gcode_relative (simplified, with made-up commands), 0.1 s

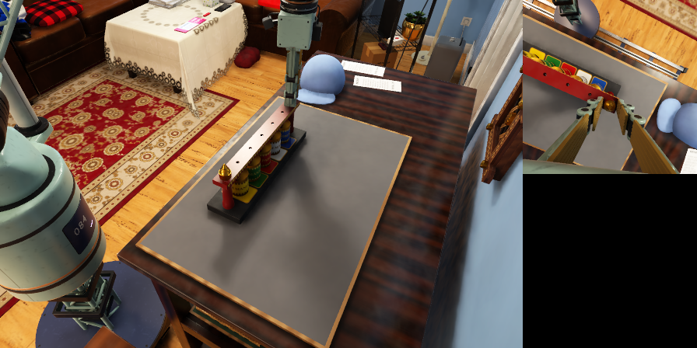R 713 300 165, 0 0 -100, 22 98 0, 36. Camera 622 -562 707, 0 70 -71, 100 0 0

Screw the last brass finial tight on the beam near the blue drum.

G91 G1 X0.0 Y0.0 Z0.0 A0.0 B0.0 C9.0 S36.5
